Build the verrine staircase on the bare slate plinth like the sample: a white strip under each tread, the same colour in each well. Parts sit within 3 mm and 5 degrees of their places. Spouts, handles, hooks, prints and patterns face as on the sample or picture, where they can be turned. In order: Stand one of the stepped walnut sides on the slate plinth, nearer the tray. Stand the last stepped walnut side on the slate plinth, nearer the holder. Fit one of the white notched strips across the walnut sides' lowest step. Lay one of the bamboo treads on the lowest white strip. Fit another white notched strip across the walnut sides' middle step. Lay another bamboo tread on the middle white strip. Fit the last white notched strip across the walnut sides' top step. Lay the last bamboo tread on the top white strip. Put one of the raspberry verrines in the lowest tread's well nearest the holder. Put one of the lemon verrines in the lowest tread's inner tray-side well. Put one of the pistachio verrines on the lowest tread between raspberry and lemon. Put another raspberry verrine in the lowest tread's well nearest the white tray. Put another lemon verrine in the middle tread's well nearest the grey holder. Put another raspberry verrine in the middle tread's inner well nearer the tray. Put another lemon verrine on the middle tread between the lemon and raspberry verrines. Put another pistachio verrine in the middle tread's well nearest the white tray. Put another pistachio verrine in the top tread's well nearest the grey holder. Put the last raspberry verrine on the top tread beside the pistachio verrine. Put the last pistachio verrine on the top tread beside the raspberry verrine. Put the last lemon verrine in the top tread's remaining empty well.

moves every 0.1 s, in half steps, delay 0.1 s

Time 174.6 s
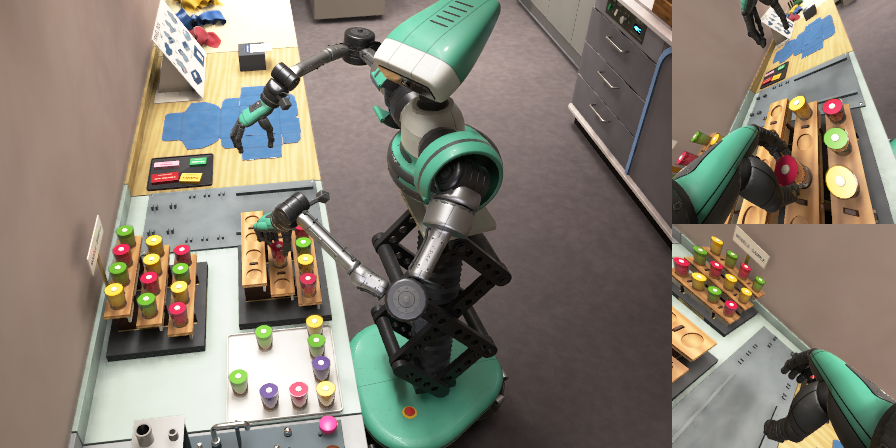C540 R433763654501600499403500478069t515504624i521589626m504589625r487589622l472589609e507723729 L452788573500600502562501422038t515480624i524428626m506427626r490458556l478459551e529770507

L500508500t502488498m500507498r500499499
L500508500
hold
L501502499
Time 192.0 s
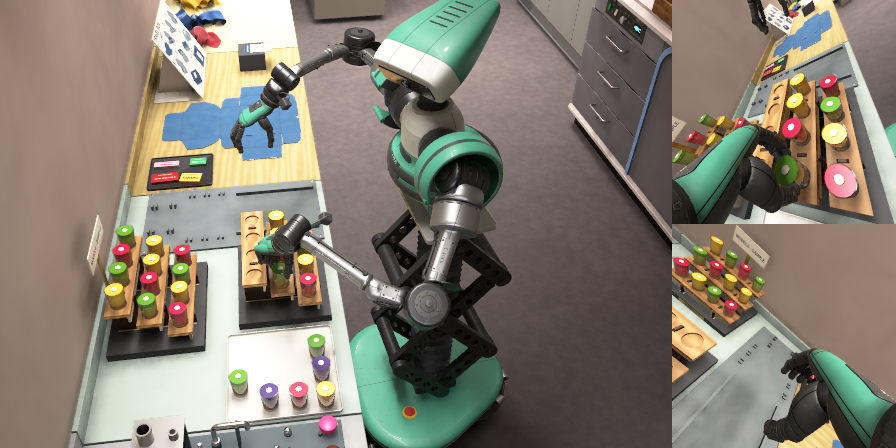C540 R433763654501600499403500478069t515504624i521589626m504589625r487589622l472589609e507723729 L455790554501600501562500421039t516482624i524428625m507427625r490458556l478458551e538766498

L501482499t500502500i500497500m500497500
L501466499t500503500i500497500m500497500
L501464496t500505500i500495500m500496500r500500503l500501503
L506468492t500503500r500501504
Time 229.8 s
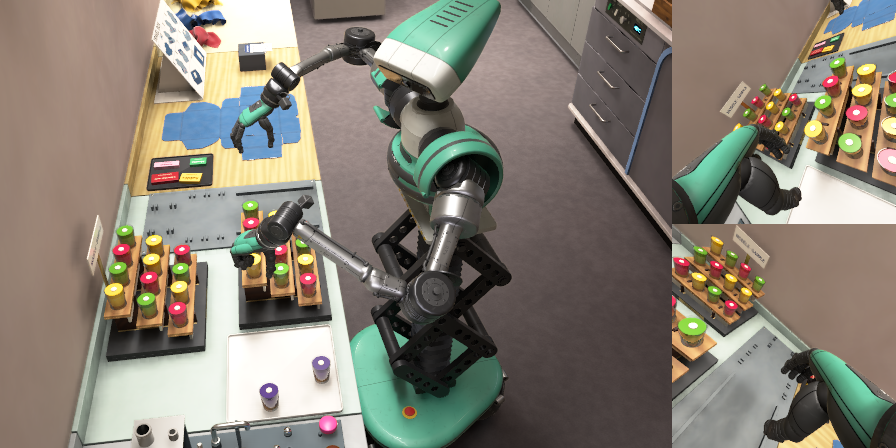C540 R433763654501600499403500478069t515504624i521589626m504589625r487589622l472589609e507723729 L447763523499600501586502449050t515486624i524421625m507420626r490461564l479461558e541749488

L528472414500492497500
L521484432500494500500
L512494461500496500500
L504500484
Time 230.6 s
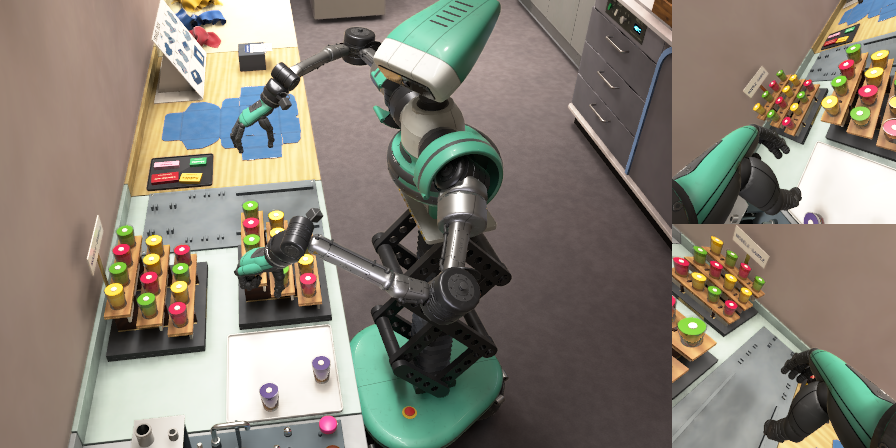C540 R433763654501600499403500478069t515504624i521589626m504589625r487589622l472589609e507723729 L452758505499600501589501455050t515486624i524421625m507420626r490460566l478461559e548745485

hold
hold
hold
hold
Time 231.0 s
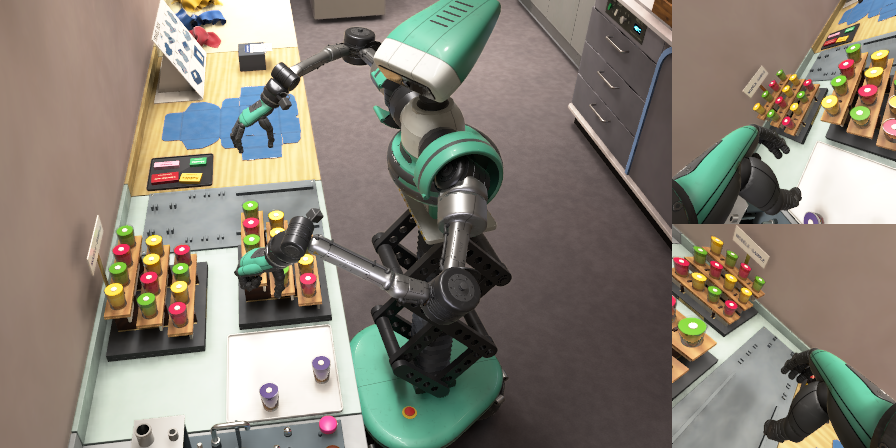C540 R433763654501600499403500478069t515504624i521589626m504589625r487589622l472589609e507723729 L452758505499600501589501455050t515486624i524421625m507420626r490460566l478461559e548745485

L500500500
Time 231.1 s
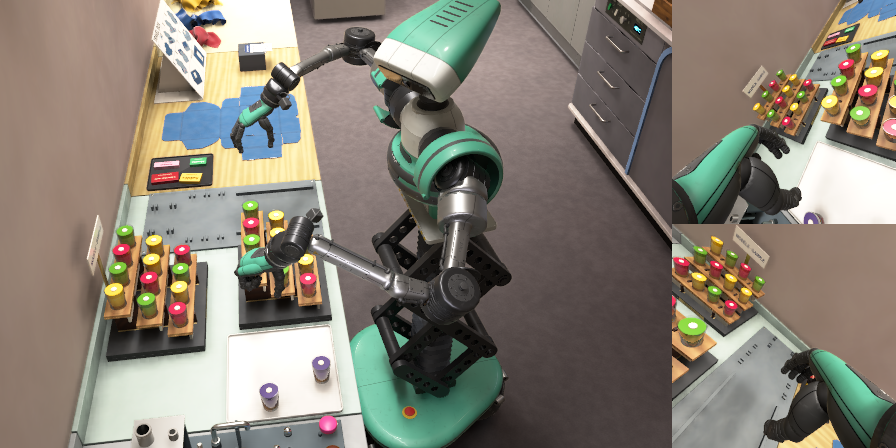C540 R433763654501600499403500478069t515504624i521589626m504589625r487589622l472589609e507723729 L452758505499600501589501455050t515486624i524421625m507420626r490460566l478461559e548745485

done
